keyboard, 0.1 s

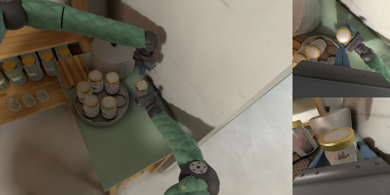R 111 928 655, -43 17 89, 90 0 44, 96. L 99 750 634, 0 100 0, 77 0 -63, 0. Base. Camera 1811, 14 83 54, 99 -16 0

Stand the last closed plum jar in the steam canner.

L> d3 f4 w2 q9 z35
